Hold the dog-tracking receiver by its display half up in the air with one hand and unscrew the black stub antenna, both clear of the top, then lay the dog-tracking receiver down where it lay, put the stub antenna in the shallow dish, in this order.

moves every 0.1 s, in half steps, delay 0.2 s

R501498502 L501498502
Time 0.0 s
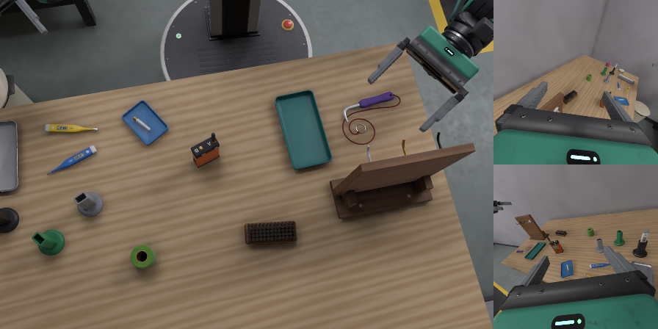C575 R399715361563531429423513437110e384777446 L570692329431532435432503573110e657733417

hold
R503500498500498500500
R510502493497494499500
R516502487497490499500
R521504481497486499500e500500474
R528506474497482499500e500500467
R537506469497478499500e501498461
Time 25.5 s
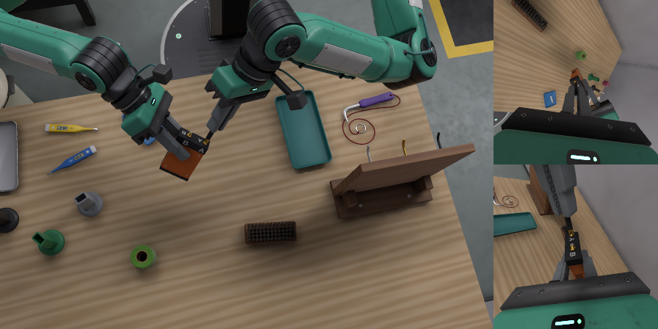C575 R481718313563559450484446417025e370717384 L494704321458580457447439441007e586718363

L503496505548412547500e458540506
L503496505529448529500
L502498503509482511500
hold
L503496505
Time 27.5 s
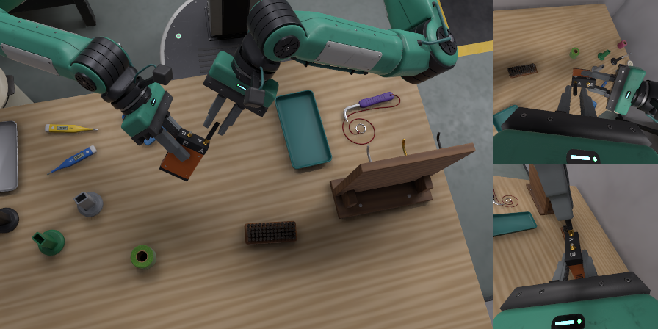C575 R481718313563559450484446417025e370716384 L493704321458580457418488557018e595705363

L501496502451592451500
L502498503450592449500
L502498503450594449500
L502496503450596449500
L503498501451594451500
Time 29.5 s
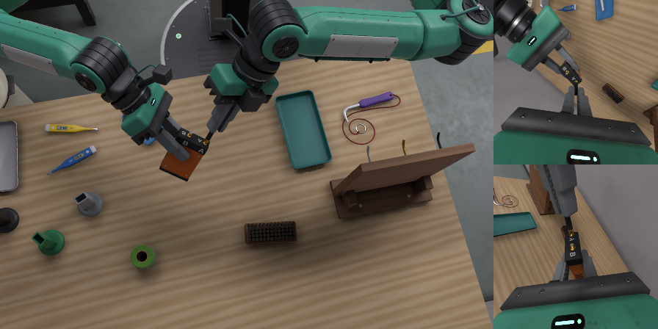C575 R481718313563559450484446417025e370717384 L494704321458580457567559545007e601691365

L501498504549408552500
L502498503549408552500
L502496503549408552500
L502496503550406553500
L499496503549406552500
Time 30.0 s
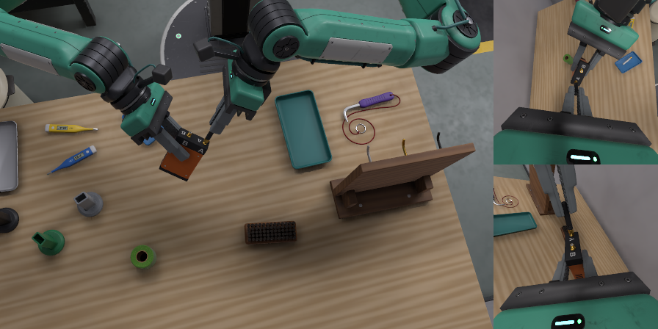C575 R481718313563559450484447417025e370716384 L494704321458580457485540590007e599697364

L499496503550406551500e481538496
L502496503550406551500
L502496503549406552500
L502496503549408552500
L502496503549408552500
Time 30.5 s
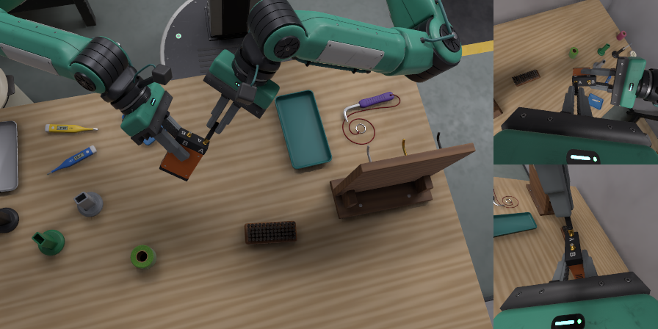C575 R481718313563559450484447417025e370716384 L494704321458580457411472535007e594707363

L502496503550406551500
L502496503549406549500
L502494503550406551500e467542500
L503494505550406551500
L503498505549408549500
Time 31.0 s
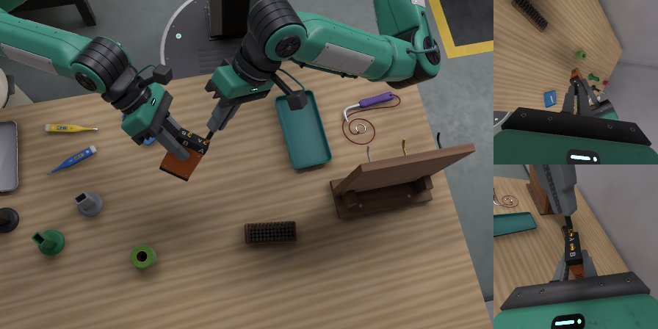C575 R481718313563559450484447417025e370716384 L494703321458580457439440449007e589714363

L503496505547414546500
L502498503529446529500
hold
L502498503
L502496503500500500500
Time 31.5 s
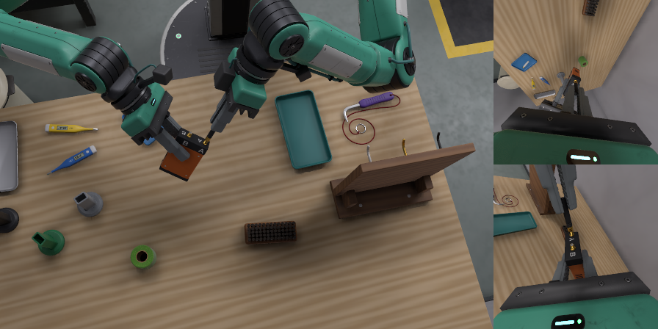C575 R481718313563559450484446417025e370717384 L494703321458579457510457410007e580724364

hold
L502496503
L507488510499504498500
L512480514495508496500
L510480512488520489500
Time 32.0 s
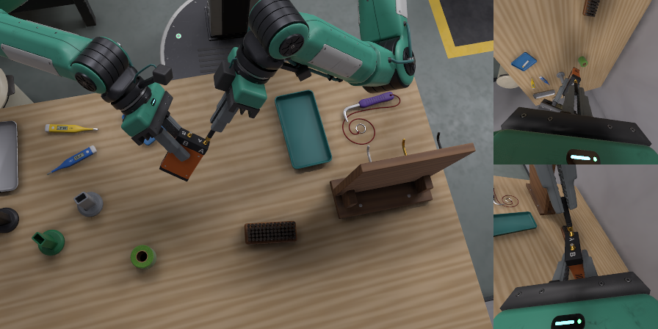C575 R481718313563559450484446417025e370717384 L494702322458580457509457410007e580723363

R502498503 L508486509481536482500
R504508507503494498500 L507488507472552473500
R508518512509486496500 L510486508465564465500e547448498
R509530518517478493500 L511482509460572462500e548446500
R512536521521474491500 L512480511460576462500e534456501
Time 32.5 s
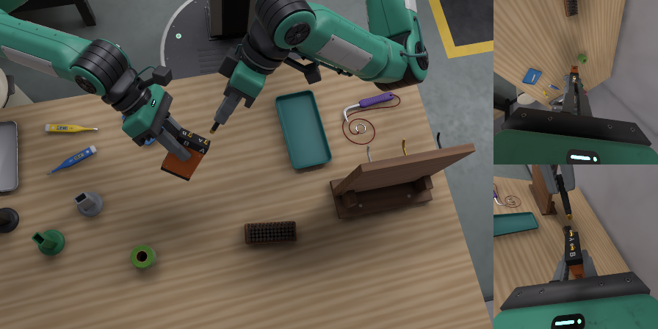C575 R481719314565560453487448415025e370717384 L496698324458580457473443422007e584718363

R513540523523472492500 L509482511459578460500
R512538521523470492500 L508486512459576460500
R513540523522470490500 L500500519459570460500
R513540523521472491500 L491522523461560466500
R510540522522470493500 L475550531465548473500
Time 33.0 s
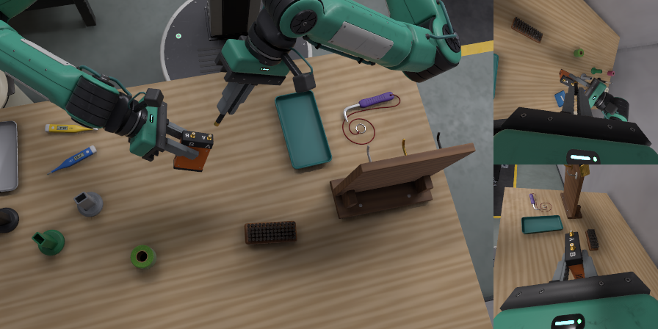C575 R484730319578561485507467406025e371722384 L498695326458579457416448487007e594705363

R510538522523470492500 L463574539470532479500
R510538522523472492500 L457584540474520486500
R508536523523472492500 L455586541477514491500
R508538523523470492500 L455586541480512492500
R509544521521472491500 L457586540480510492500
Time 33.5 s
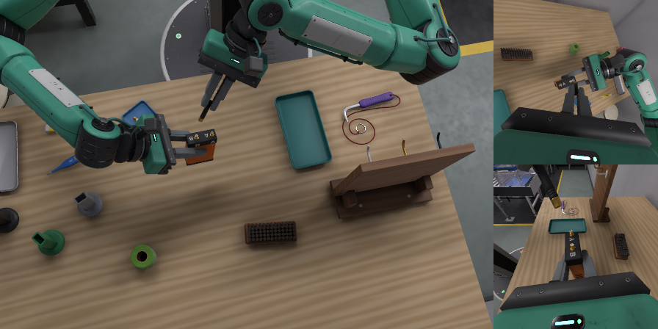C575 R486742325582553519531486406025e377731380 L489712335459575448409470530007e595709364

R507564517517476493500 L457588540480510492500
R504576514514484496500 L457586540481510493500
R504566509508492497500 L455586541479510494500
R503544505 L455584541478510493500
R499530503 L455586541480510492500
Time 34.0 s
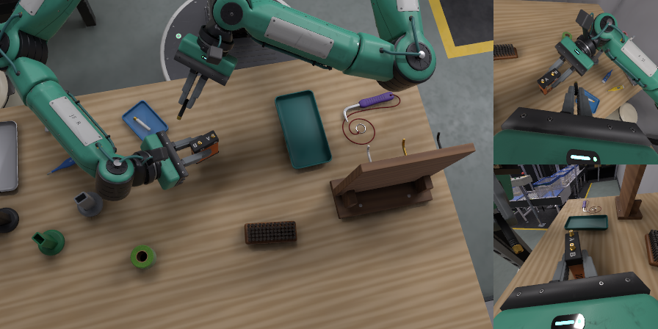C575 R488758329579542545550499413025e386741377 L476737345458567439411484543007e588721364

R501522502498500501500 L457584540480510492500
R501512502 L464570533484510494500
L473552525488508496500
L487528516493504497500
L497508507
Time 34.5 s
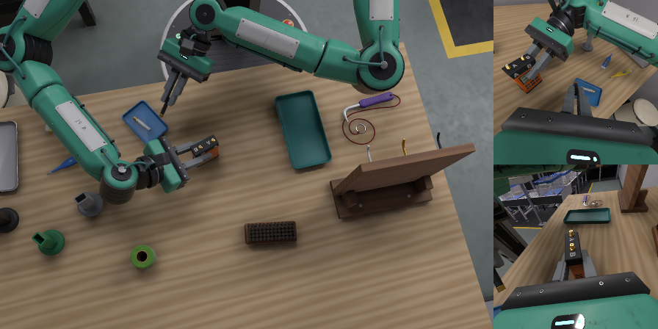C575 R487765329578542545551499414025e387744378 L465758355456559432415498553007e577731366

hold
hold
R502498503500500500537
hold
hold
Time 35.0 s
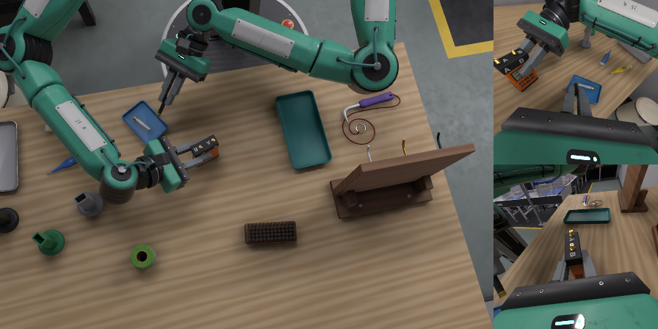C575 R487765329578542545550499414025e387744378 L464761356456558431415500553007e575734366

hold
R500496500 L501498502498502501500
R488488493 L498500501498508501500
R473474484 L494502502500516500500
R457460475499504503500 L491504504500526500500e528482496
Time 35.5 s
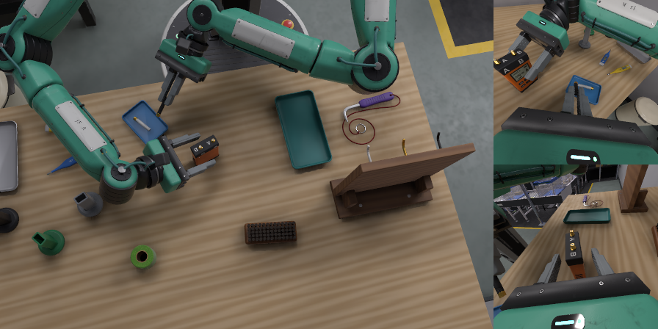C575 R486764328579542545550499414062e387744378 L463761356454557432417500556007e576733366

R446448469499508506500 L488506503500534500500
R450444468498518508500 L486506504500538500500
R461446473497526509500e462458515 L488506503500538500500
R467448476495528511500 L488504503500538500500
R471454478498528511500 L486504504501538502500e526468495
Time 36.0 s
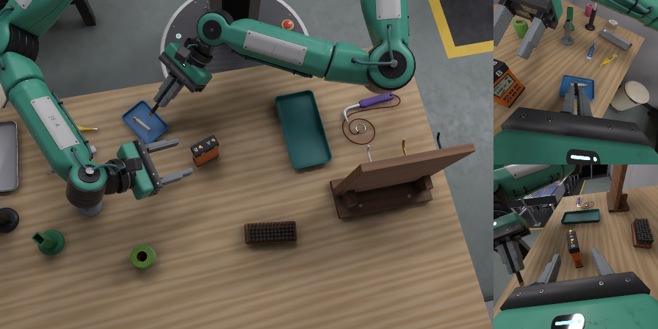C575 R475753321581546537541500409062e382738379 L460763357438557446435501576007e583730365

R479464483498522508500 L488506503501536502500e519458492
R486474490497516507500 L489508505500536500500e513452491
R493486497 L490506507500538500500e501440490
L490504507500536500500e495430489
L493502504500528500500e489434491
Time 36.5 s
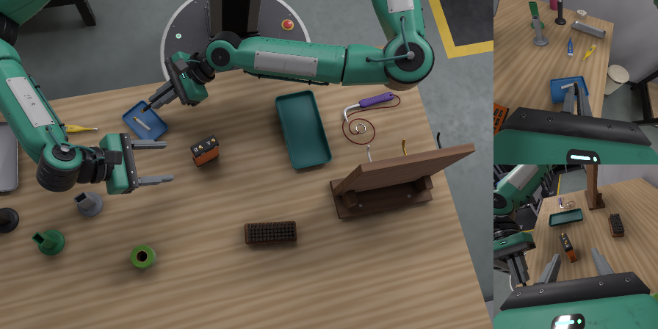C575 R468743316582554519522500403062e374729383 L456765357424557471464500593007e589720364

R501498502 L495500503500520500500e488446493
hold
hold
hold
hold
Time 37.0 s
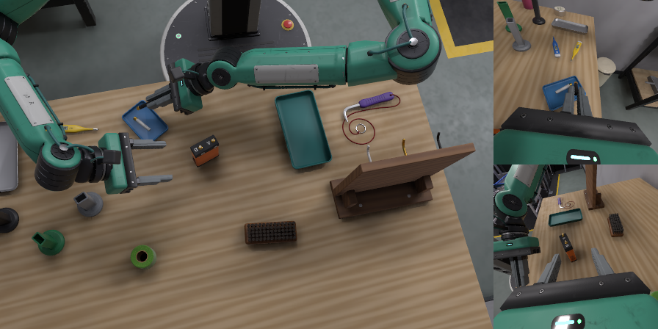C575 R468743316582553519522500403062e374728383 L454766358419557486483500598007e587706362

hold
hold
L501500502
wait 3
L488510501498502501500
L476522499498504501500
L476526499e472508497
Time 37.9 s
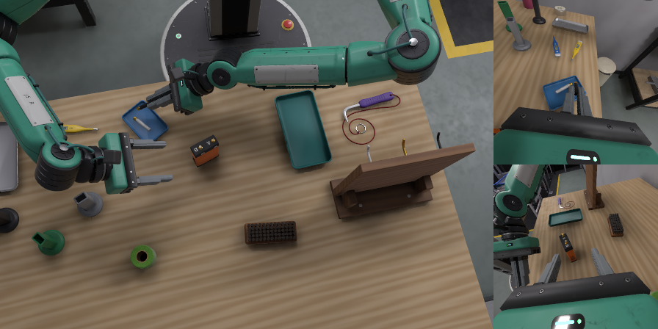C575 R468743316582553519522500403062e374728383 L454766358419557486483500598007e586707362

L484522501e477506498
L491518501e486512500
L494516502e488514501
L498510501e493506500
Le500502500
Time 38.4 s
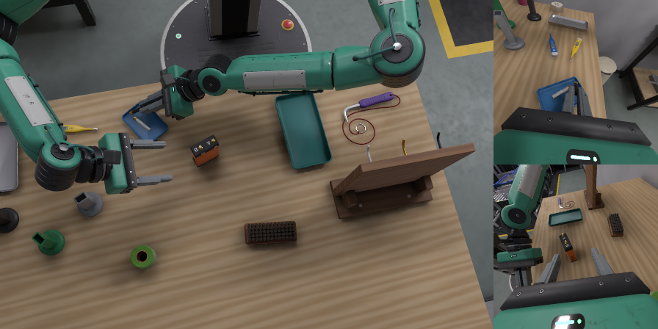C575 R468743316582553519522500403062e374728383 L449773357419557487484500599007e581710362

hold
hold
L503498501500502500510
L503494501502502499507
L504480502
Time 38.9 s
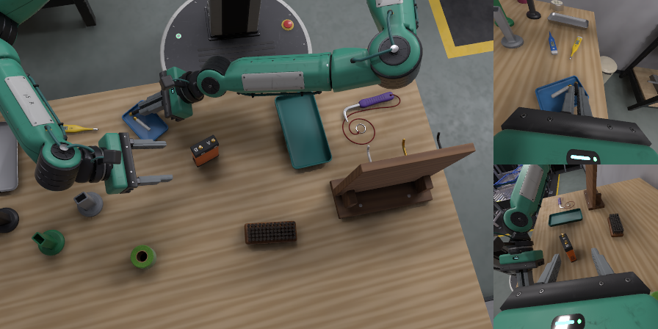C575 R468743316582553519522500403062e374728383 L449774357419557487485500599007e580711362

L505460504
L515440504
L528426506
L536420507e532426505
L537424509501500502540e530424509
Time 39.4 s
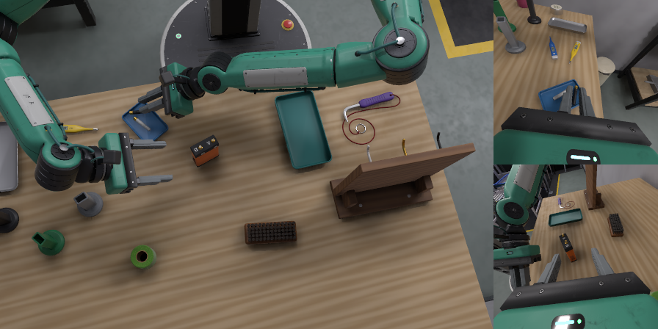C575 R468744316582553519522500403062e374728383 L451764357419558488485500599014e584700361

L530442509501500502540e525434510
L521462506500500500536e517454508
L511480505e508474504
Le501488502
hold
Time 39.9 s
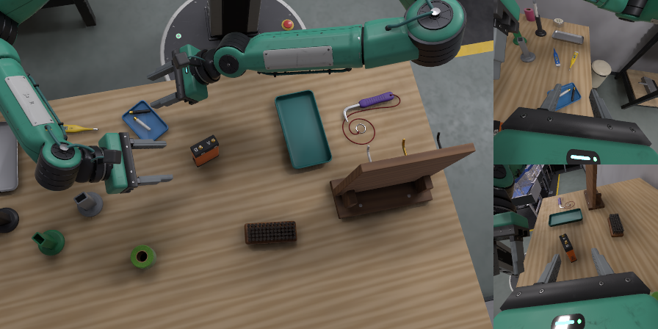C575 R468743316582553519522500403062e374728383 L458749358419557488485500599060e590686363

hold
hold
hold
hold
hold
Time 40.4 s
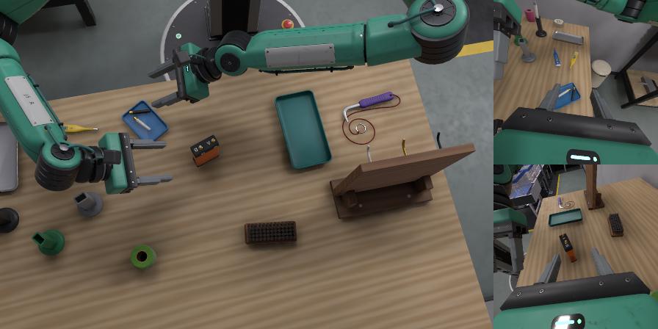C575 R468744316582553519522500403062e374728383 L459749359419557488485499599060e590686363

hold
hold
hold
hold
hold
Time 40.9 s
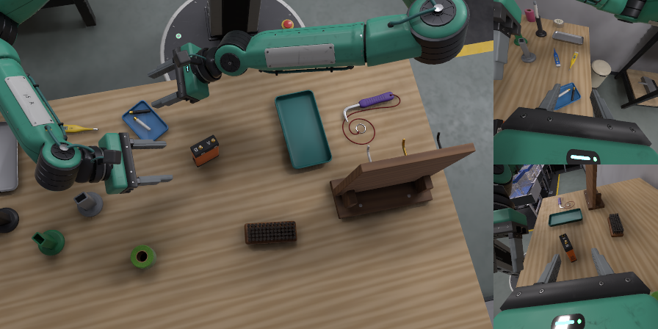C575 R468744316582553519522500403062e374728383 L459749359419557488485499599060e590686363

done
